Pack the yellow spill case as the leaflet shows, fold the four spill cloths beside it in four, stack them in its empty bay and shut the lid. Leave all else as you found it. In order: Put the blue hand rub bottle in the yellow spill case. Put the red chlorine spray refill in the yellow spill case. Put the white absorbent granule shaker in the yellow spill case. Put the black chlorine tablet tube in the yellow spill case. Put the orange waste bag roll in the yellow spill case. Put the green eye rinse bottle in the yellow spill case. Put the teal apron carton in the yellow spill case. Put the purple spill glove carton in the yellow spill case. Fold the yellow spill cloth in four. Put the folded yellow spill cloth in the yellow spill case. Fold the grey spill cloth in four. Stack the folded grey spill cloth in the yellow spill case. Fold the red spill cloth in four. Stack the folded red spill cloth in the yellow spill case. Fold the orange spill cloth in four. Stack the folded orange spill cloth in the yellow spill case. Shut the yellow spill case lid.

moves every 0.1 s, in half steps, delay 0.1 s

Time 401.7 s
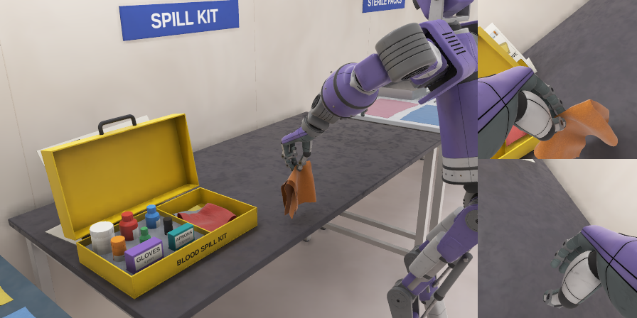C520 R614618695500600501401500512036t515521625i524572626m506572625r490540566e711555692 L537619555500600500573500432000t516458622i523444624m506443624r490457556e582530482

hold
B500502500
B500506500
B500512500
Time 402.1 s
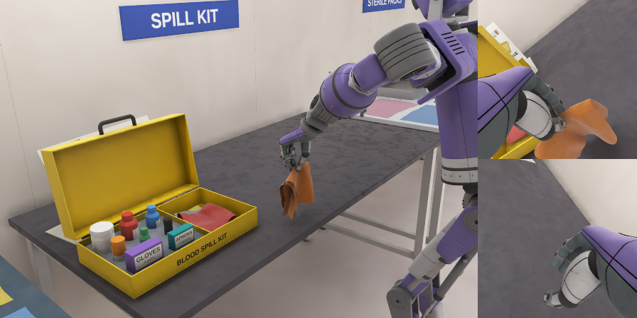C520 R613618695500600500401500512036t515521625i524572626m506572625r490540566e710555691 L536619554500600500573500432000t516458622i523444624m506443624r490457556e581530480

B500518500
B500523500
B500528500
B500531500
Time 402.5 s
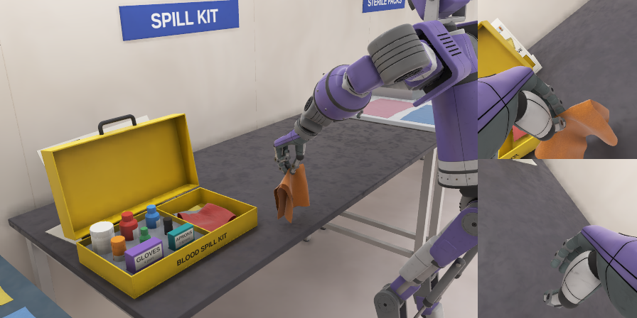C520 R608618689500600501401500512036t515521625i524572626m506572625r490540566e706555686 L531619548500600500573500432000t516458622i523444624m506443624r490457556e576531475

B500534500
B500536500
B500537500
B500537500
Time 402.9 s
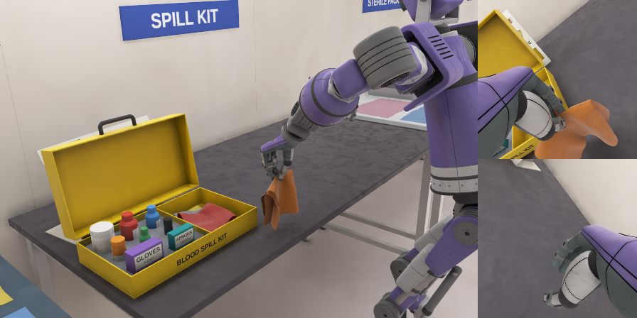C520 R598618678500600501401500512036t515521625i524572626m506572625r490540566e696555676 L521619538500600500573500432000t516458622i523444624m506443624r490457556e567530465

B500536500
B500535500
B500533500
B500529500
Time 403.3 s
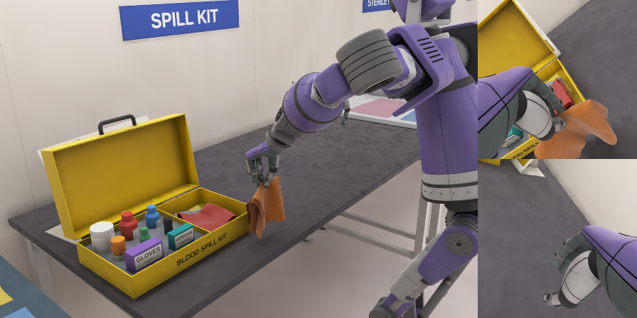C520 R587618667500600501401500512036t515521625i524572626m506572625r490540566e686555665 L511619526500600500573500432000t516458622i523444624m506443624r490457556e556530454

B500524500
B500519500
B500514500
B500508500
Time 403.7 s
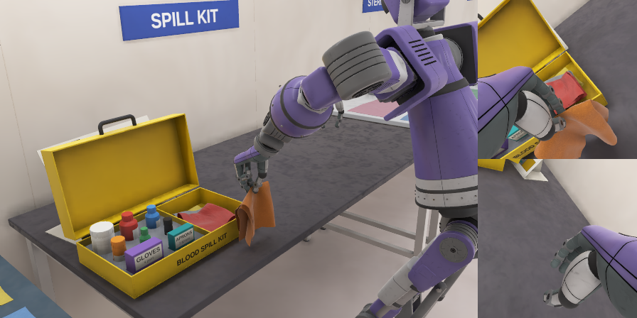C520 R580618659500600501401500512036t515521625i524572626m506572625r490540566e678555657 L504619519500600500573500432000t516458622i523444624m506443624r490457556e549530446

hold
hold
hold
hold
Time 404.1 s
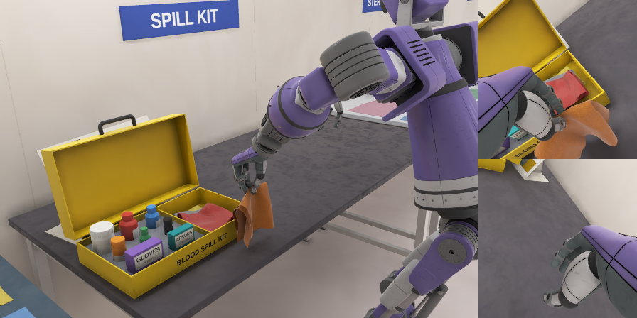C520 R580618659500600501401500512036t515521625i524572626m506572625r490540566e677555655 L503619518500600500573500432000t516458622i523444624m506443624r490457556e547530444

hold
hold
hold
hold
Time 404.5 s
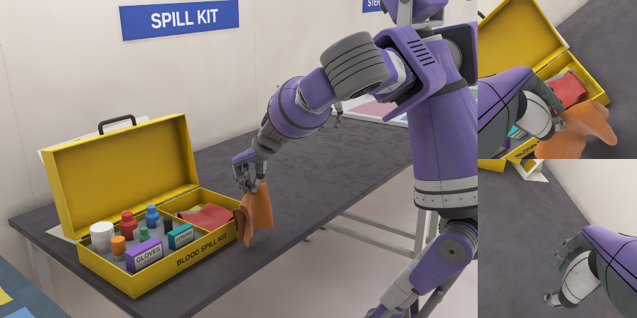C520 R580618659500600501401500512036t515521625i524572626m506572625r490540566e677555655 L503619518500600500573500432000t516458622i523444624m506443624r490457556e547530444

hold
hold
hold
hold
hold
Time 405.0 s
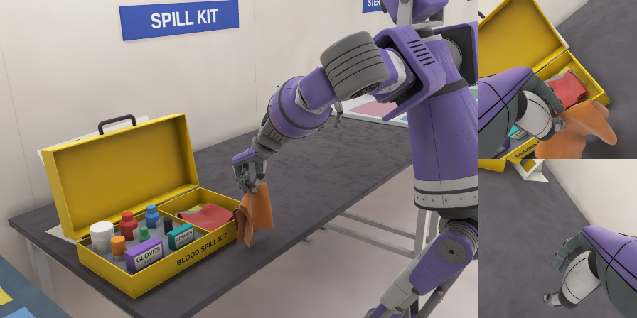C520 R580618659500600501401500512036t515521625i524572626m506572625r490540566e677555655 L503619518500600500573500432000t516458622i523444624m506443624r490457556e547530444

hold
hold
L491500509
L481502516500498500500
L472504524500496500500
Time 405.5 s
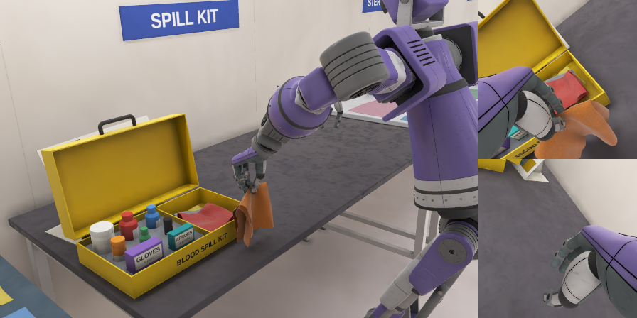C520 R580618659500600501401500512036t515521625i524572626m506572625r490540566e677555655 L503619519500600500573500432000t516458622i523444624m506443624r490457556e547531445

L469504528500496500500
L464506532499498498500
L464508532498498496500
L464508532496498497500
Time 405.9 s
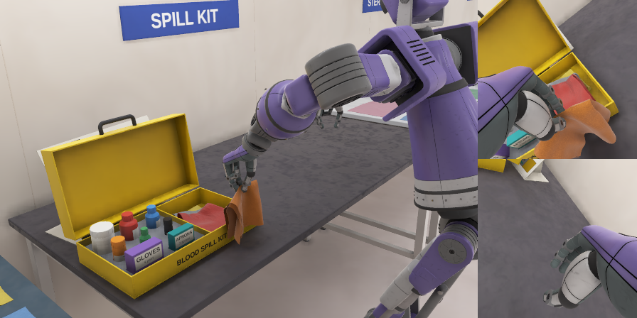C520 R580618659500600501401500512036t515521625i524572626m506572625r490540566e677555655 L496620524501600499574499433000t516458622i523444624m506443624r490457556e540536448

L464508532496500497500
L463510533496500495500
L463512533496500495500
L464512532496500495500
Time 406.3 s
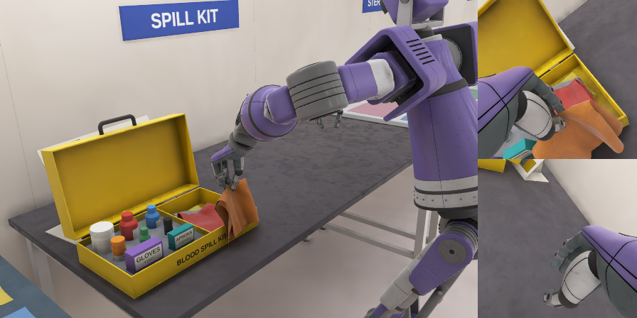C520 R580618659500600501401500512036t515521625i524572626m506572625r490540566e677555655 L489622531504600497575495434000t516458622i523444624m506443624r490457556e532543453

L466512531493500494500
L467512529493500494500
L467514529495500494500
L467516529495500494500
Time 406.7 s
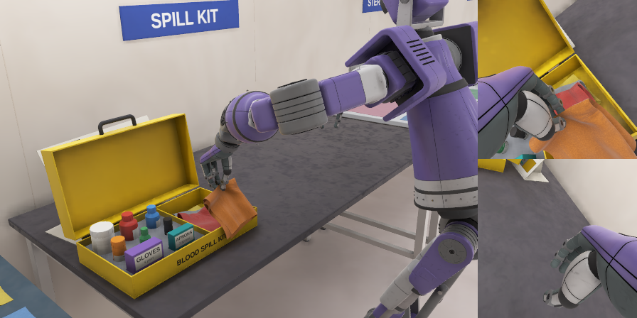C520 R580618659500600501401500512036t515521625i524572626m506572625r490540566e677555655 L482625538508599492574489434000t516458622i523444624m506443624r490457556e525552460

L468516531493500494500
L468516531493500494500
L468518531492500493500
L471520527495500494500
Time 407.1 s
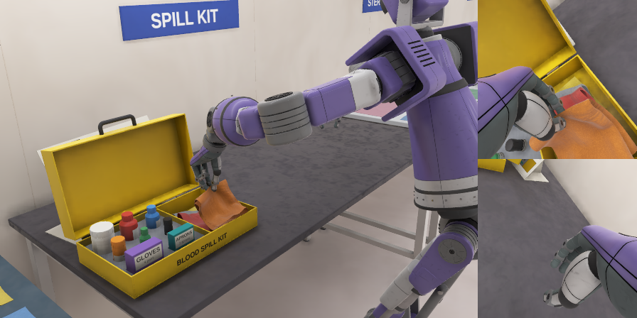C520 R580618659500600501401500512036t515521625i524572626m506572625r490540566e677555655 L475628544514598488574482435000t516458622i523444624m506443624r490457556e519559468

L474520525495500494500
L476522520493500494500
L478522519493500494500
L478524519495500494500e485514543
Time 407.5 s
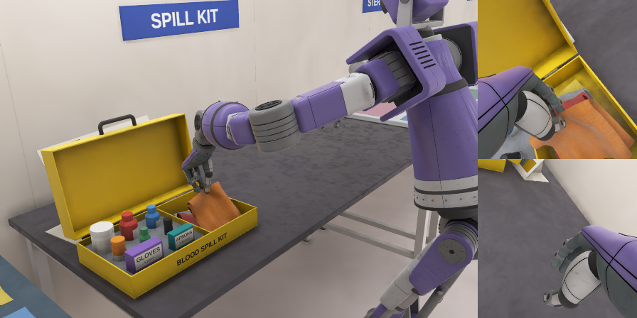C520 R580618659500600501401500512036t515521625i524572626m506572625r490540566e677555655 L469633549519597483572475436000t516458622i523444624m506443624r490457556e515565478

L480524518495500494500
L478524519494500496500
L482526517494500496500
L484524514496500495500
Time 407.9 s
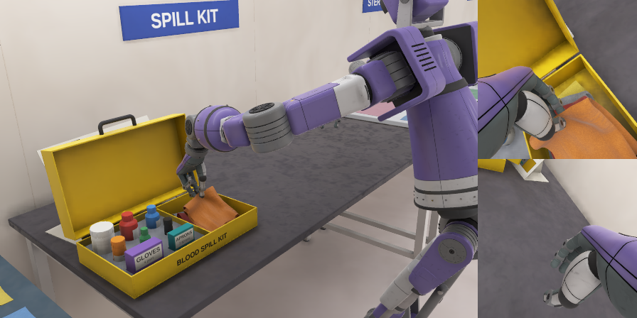C520 R580618659500600501401500512036t515521625i524572626m506572625r490540566e677555655 L465638553523595479571469437000t516458622i523443624m506443624r490457556e512569487

L487522510496500495500
L489518510496500497500
L491516509
L494514507499500498500
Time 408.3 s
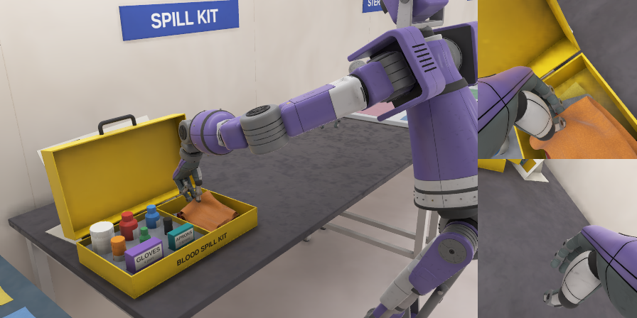C520 R580618659500600501401500512036t515521625i524572626m506572625r490540566e677555655 L462642555527593476570464438000t516458622i523443624m506443624r490457556e511572494

L495512504
L497508504
L498502501498500501500
hold
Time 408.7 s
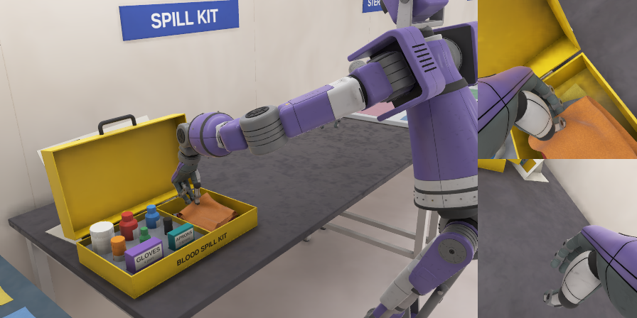C520 R580618659500600501401500512036t515521625i524572626m506572625r490540566e677555655 L461645556528593476569463438000t516458622i523443624m506443624r490457556e511573497

L500500500500500500500
hold
hold
L498500501498500496500
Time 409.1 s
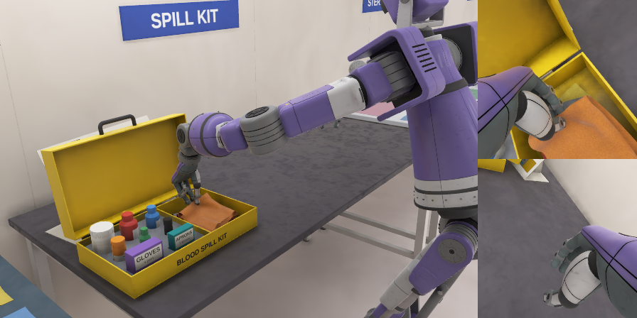C520 R580618659500600501401500512036t515521625i524572626m506572625r490540566e677555655 L461645556528593475569463438000t516458622i523443624m506443624r490457556e511573497

L496500502496500495500
L497500504496500495500
L499500503496500495500
L498502501495500494500
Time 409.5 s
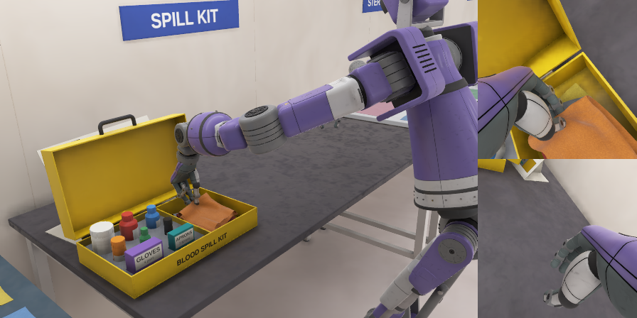C520 R580618659500600501401500512036t515521625i524572626m506572625r490540566e677555655 L461645557530592473568460439000t516458622i523443624m506443624r490457556e511573500

L498502501495500494500
L496502502496500495500
L497500504496500495500
L497502504495500494500
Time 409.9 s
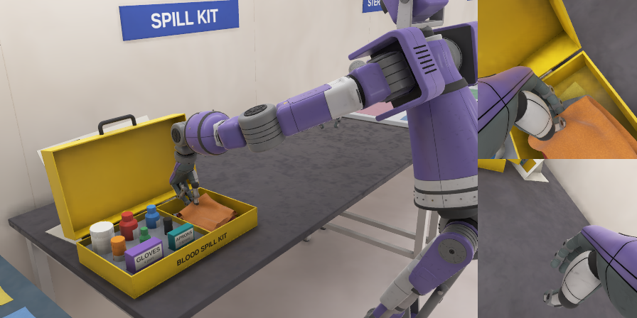C520 R580618659500600501401500512036t515521625i524572626m506572625r490540566e677555655 L461645557534589470567455441000t516458622i523443624m506443624r490457556e510574504

L496502502495500494500
L499502503495500494500
L499500503496500495500
L499500503496500495500
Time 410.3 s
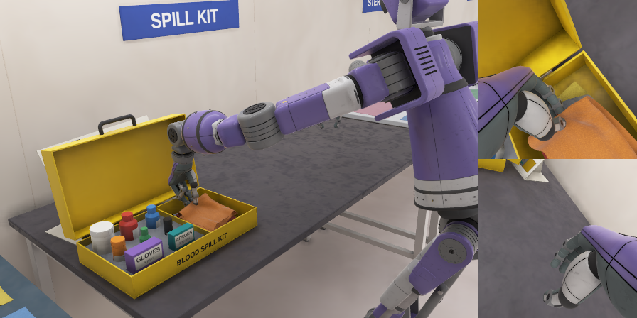C520 R580618659500600501401500512036t515521625i524572626m506572625r490540566e677555655 L460645557538587467565450442000t516458622i523443624m506443624r490457556e510574509

L496502502496500497500
L496502502t502485494i499508497m500507497r500501502
Lt500498500i500501500m500501500r500502506
L498498501t499511502i501494501m501493501r500503507
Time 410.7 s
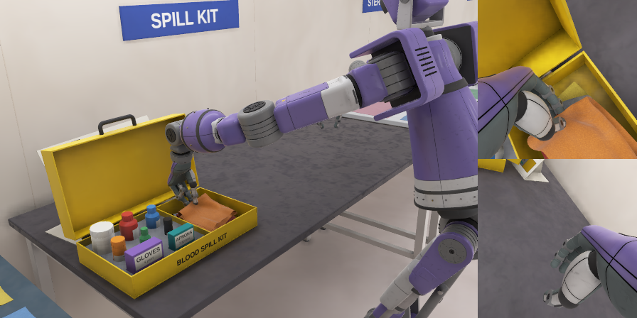C520 R580618659500600501401500512036t515521625i524572626m506572625r490540566e677555655 L460646557540585465563447444000t516458622i523443624m506443624r490458556e510574513

L499496503t499510502i501496501m500496501r500502507
L497494504t499515502i501491501m500491501r500500505
L496492502t500508500i500494500m500495500
L498488501t500504500
